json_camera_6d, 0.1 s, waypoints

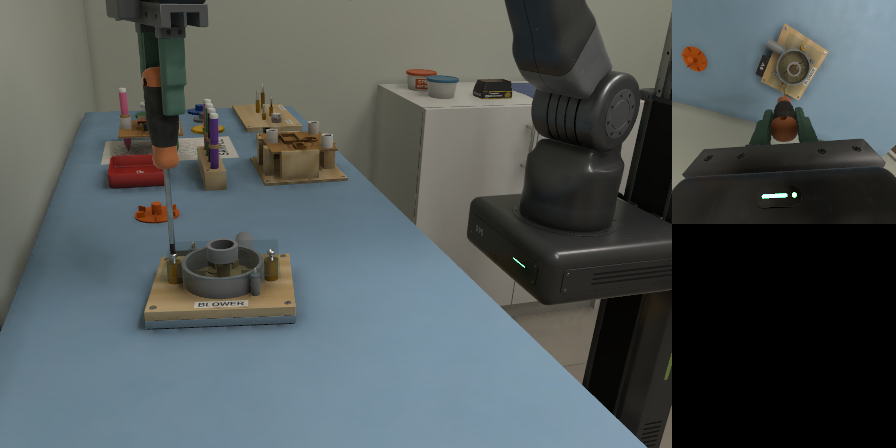R -172 -126 617, -4 93 38, 63 31 -71, 31. Base. Camera 1172, 3 -92 -38
{"arm": {"position": [-0.172, -0.126, 0.617], "rotation": [0.773, -0.211, 0.598, 0.633, 0.313, -0.708], "gripper": 0.031}, "base": [0.000, 0.000, 0.000]}

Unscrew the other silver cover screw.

{"arm": {"position": [-0.175, -0.122, 0.619], "rotation": [0.171, -0.363, 0.916, 0.985, 0.090, -0.148], "gripper": 0.021}, "base": [0.000, 0.000, 0.001]}
